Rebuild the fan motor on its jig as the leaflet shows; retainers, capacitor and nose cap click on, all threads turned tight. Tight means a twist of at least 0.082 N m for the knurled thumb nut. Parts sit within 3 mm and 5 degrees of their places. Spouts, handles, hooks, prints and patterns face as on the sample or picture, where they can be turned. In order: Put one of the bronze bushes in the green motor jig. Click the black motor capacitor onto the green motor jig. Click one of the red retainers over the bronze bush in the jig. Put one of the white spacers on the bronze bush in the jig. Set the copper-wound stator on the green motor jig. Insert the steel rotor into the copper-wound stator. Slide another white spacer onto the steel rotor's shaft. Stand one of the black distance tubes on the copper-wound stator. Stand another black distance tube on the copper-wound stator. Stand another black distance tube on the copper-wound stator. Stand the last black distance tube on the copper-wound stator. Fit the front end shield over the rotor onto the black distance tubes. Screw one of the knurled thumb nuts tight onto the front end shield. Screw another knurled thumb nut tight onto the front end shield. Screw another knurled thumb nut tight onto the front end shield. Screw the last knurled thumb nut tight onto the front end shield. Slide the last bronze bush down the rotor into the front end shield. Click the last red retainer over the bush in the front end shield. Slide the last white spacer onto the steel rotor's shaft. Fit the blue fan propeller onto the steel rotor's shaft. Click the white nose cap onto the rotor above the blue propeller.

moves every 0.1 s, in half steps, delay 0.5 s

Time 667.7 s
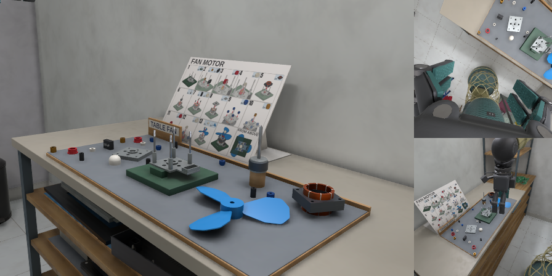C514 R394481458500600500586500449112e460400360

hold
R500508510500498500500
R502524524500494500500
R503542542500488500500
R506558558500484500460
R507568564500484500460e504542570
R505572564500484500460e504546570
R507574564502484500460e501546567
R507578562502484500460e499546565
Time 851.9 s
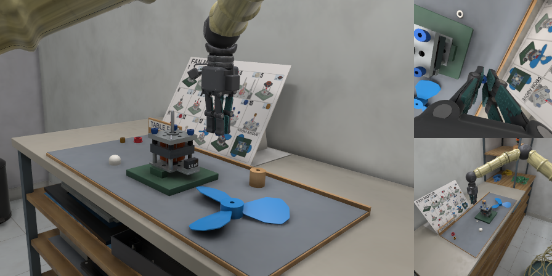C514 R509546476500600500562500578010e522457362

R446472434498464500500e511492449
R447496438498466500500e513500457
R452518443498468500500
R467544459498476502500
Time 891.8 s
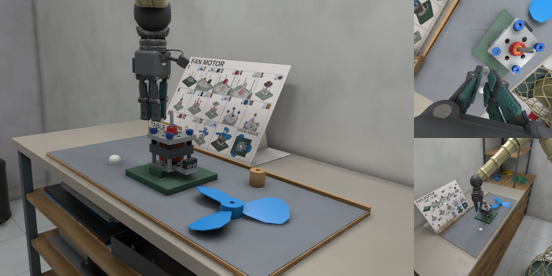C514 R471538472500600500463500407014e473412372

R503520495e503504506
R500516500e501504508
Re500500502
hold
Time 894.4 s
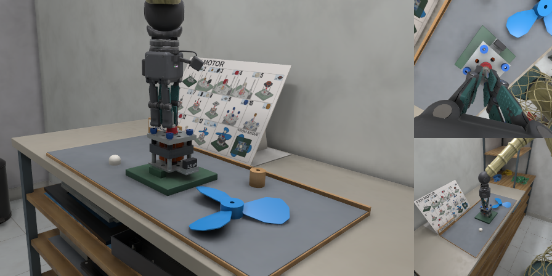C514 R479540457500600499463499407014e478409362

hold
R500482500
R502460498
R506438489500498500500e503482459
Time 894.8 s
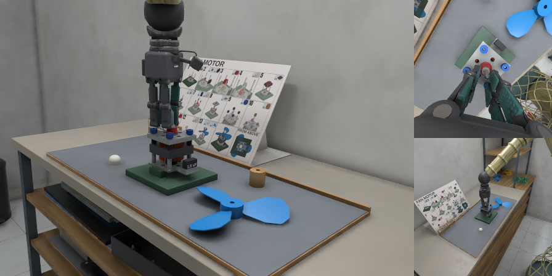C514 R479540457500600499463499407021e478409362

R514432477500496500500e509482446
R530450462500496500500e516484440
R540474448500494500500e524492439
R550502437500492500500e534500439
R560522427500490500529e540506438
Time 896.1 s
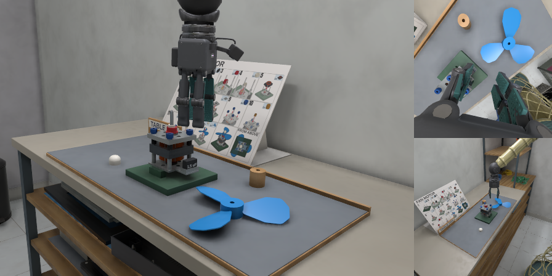C514 R499535431500600500473500404050e491407334

R526550465
R517536479500498500500
R505518493
R500506498
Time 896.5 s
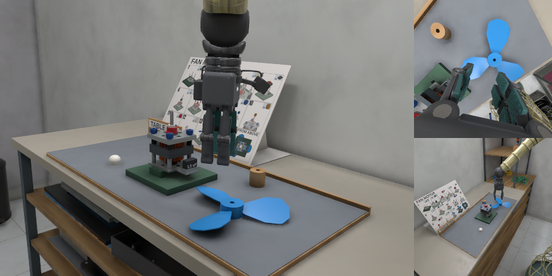C514 R511548417500600500479500402050e500412326

R498498500500500498500
hold
hold
R500500500
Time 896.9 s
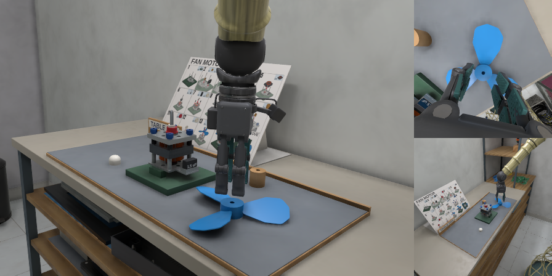C514 R516558411499600500482500402050e505417324

hold
hold
hold
hold
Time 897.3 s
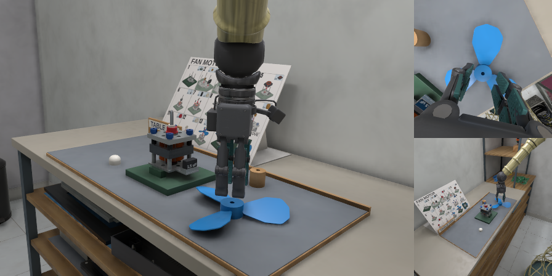C514 R516558411500600500482500402050e505417325

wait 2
R500512500
R502526502
R502532502e511514518
R500528500e511514514
R498518498
R498508500
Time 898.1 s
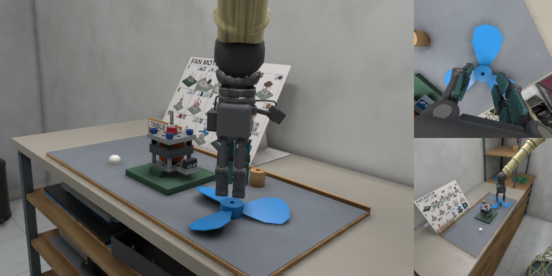C514 R516559411500600500482500402050e505417326

hold
R500502500
R500500500500500500484
hold
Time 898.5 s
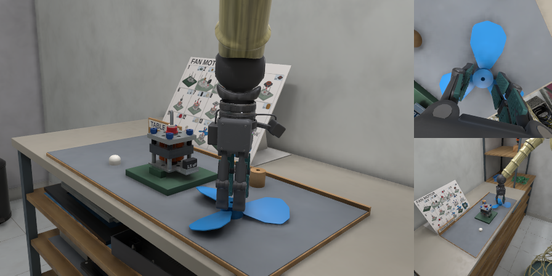C514 R517565411500600500482500402050e507420329

hold
hold
hold
hold
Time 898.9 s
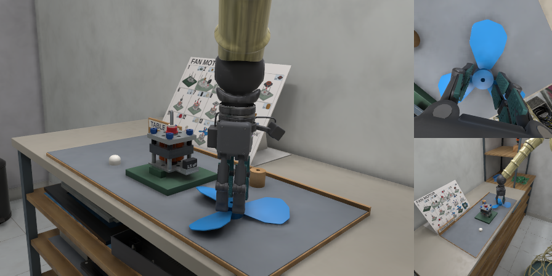C514 R517566411500600500482500402050e507420330

R500484500
R498464500
R496434501e487480460
R494410503500496500500e483476446
R492396512500488500500e481476449
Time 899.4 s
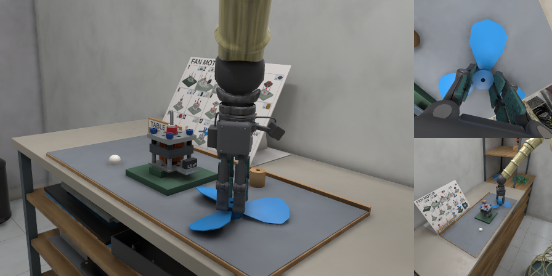C514 R517566411500600500482500402040e507420330

R483394521498482500500e483480458
R472400537498470500500e488488476
R462410549500458500500e495496493
R454424563500446500500e502502512
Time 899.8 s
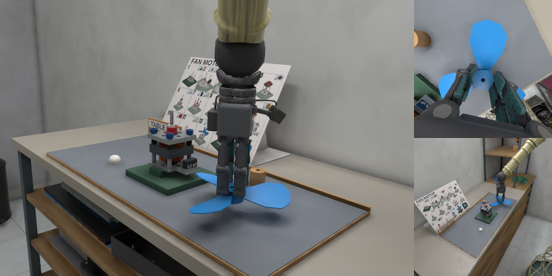C514 R516556411500600500482500402040e505417325

R446440572500436500500e507510531
R441456581500430500500e512516549
R438470586500426502500e513520563
R434484589500422502500e513524573
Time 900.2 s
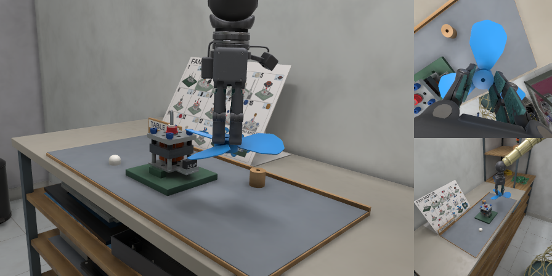C514 R512533417501600500501500400040e501413315

R434496587500424502500e511528577
R441506579500432500500e509528574
R452512565502442500500
R467516544502460502500
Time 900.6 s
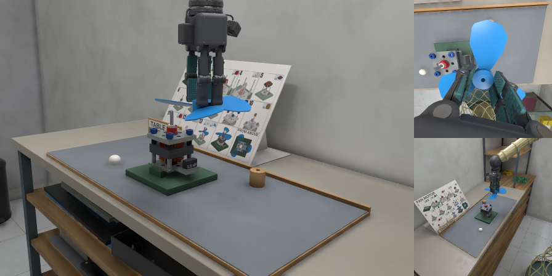C514 R500521433501600499548499413040e502414322

R483518521502480502500
R493512507
hold
hold
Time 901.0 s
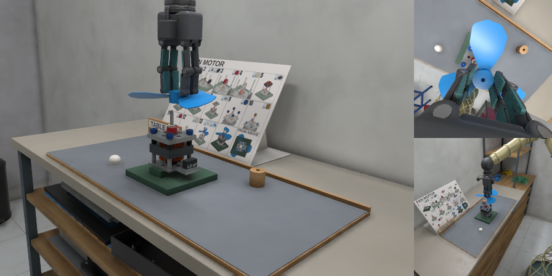C514 R486521451501600499587498450040e504419338

hold
hold
R500500500
hold
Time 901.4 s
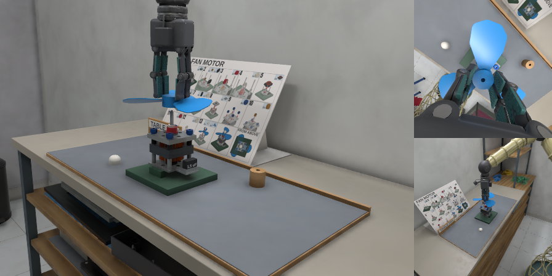C514 R483524455500600500593500463040e504422345

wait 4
R500506498
R500512498
R500516500
R498516502
R498514500500502500500
R500510500
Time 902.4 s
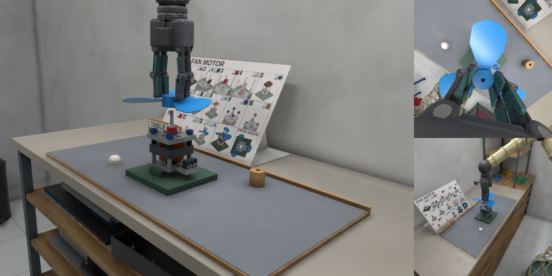C514 R483524455500600500593500463040e504422345

R500506500
hold
hold
hold
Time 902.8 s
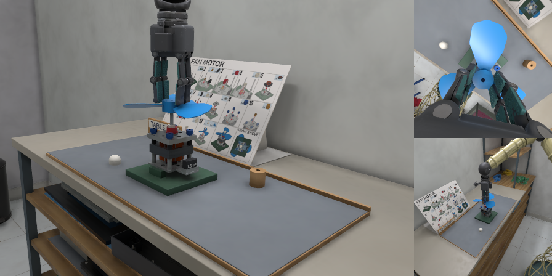C514 R483527455500600500593500463040e505423346

hold
R500512500e507508503
R500526500e510512508
R500530500e506510509
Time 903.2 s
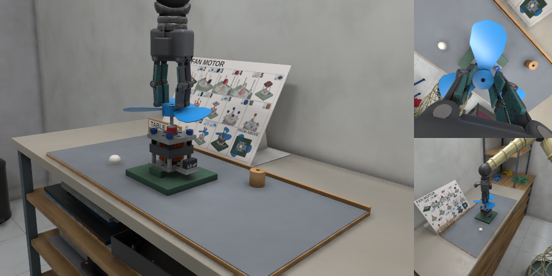C514 R483529455500600500593500462040e505423347

R498522500e503506508
R498510498
hold
hold
hold
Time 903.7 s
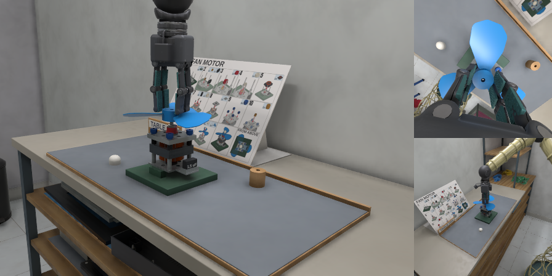C514 R483532455500600500593500462040e506424348

R498502500500500500510
R498502500500500500509
hold
hold
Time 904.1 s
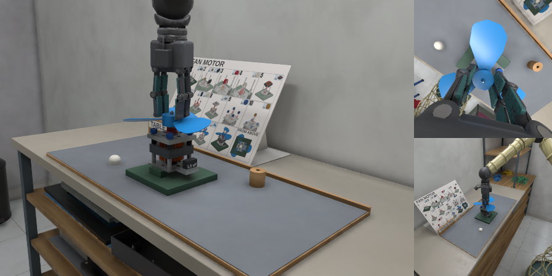C514 R483534455500600500593500462040e506425349

hold
R500498500
hold
hold
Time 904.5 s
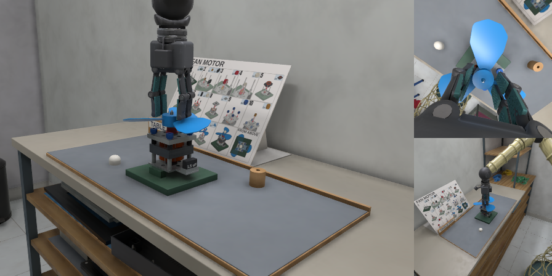C514 R483535455500600500593500462049e506425349

hold
R498484500
R494468503
R479460510
R463466519
R441480533e472490535
R422496544500498500488e465494555
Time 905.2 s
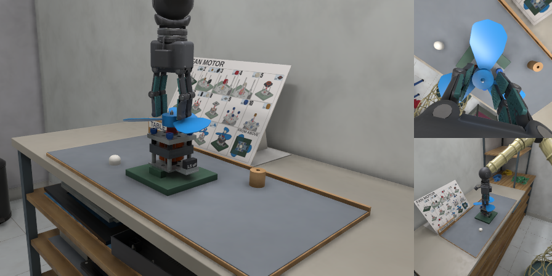C514 R483534455500600500593500462049e506425348

R415516547e459498568
R415532547500500500500e458502572
R422548542e460510574
R430560539e464516571
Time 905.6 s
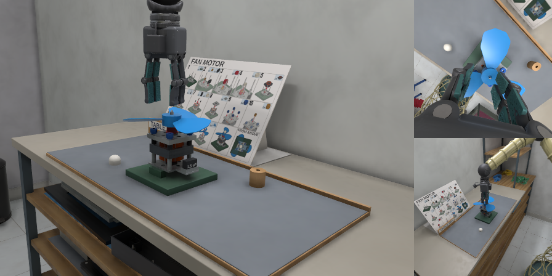C514 R478527458500600500593500462049e503422349

R441574533e471524568
R452582527e477530565
R469586518e483532556
R479584510e490534546
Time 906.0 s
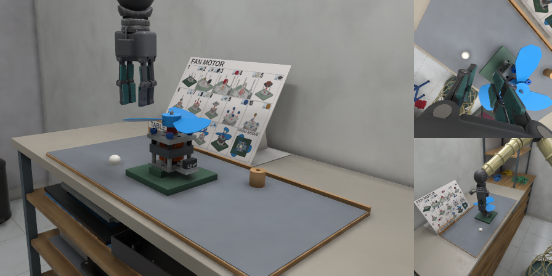C514 R459532468501600499593499463037e494421363

R490564504
R498544500
R500522500
hold
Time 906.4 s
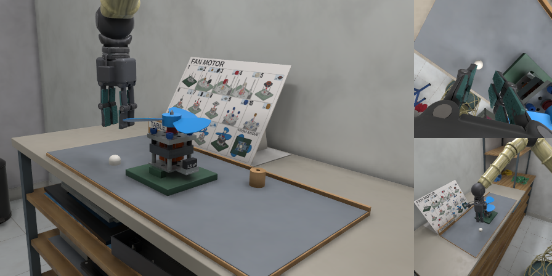C514 R447548475501600499593499463037e487426378

hold
R500498498
hold
hold
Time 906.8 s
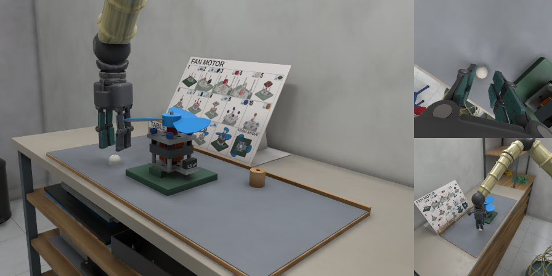C514 R445561476500600500593500463037e485432386

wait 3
R496516503
R495532505
R497540505
R498536500e503520518
R500524498e506516511
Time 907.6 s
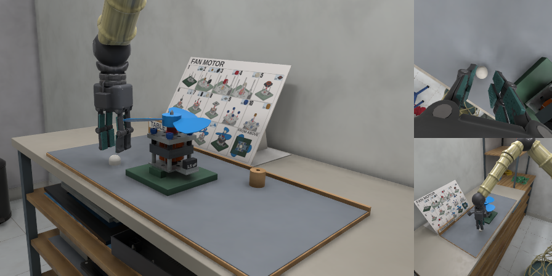C514 R445561475500600500593500463037e485432386

R500512500e501506506
hold
hold
R500500498500500500480
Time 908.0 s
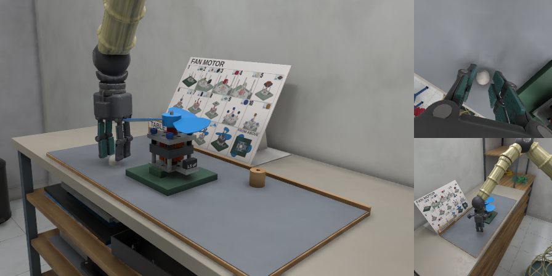C514 R445568476500600500593500463037e484434390

hold
R500500500
hold
hold
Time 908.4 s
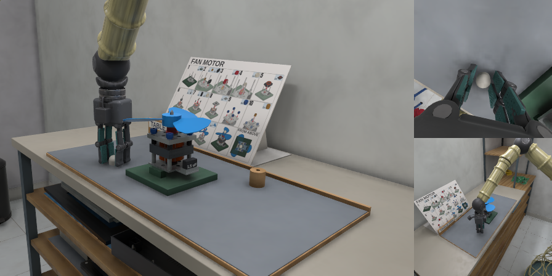C514 R445570476500600500593500463037e484436391

hold
R500476500
R502450500
R505426495
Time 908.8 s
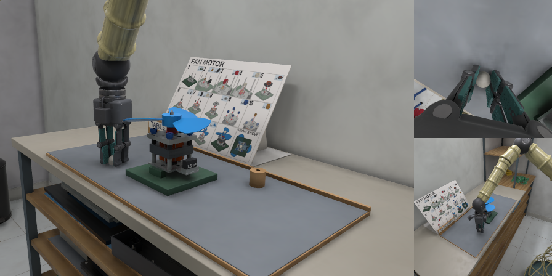C514 R445570476500600500593500463026e484436391

R511412492e512468453
R520404488e519468446
R531406482e522468441
R541414477
R550422473
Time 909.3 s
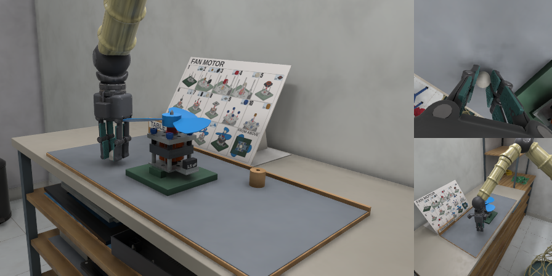C514 R445565476500600500593500462026e484434389

R561434467e533484433
R570444461e539490432
R578458458e539496432
R580470458e537500435
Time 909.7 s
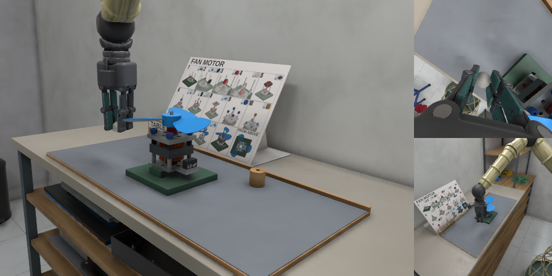C514 R450545473500600500593500463026e488426377

R576484458e537506443
R568494462
R550506473
R530510485
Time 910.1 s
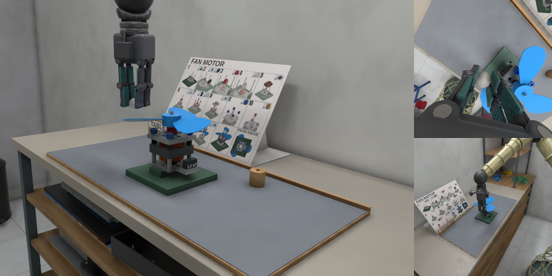C514 R463530466500600500593500463026e495422362

R513508494
hold
hold
hold
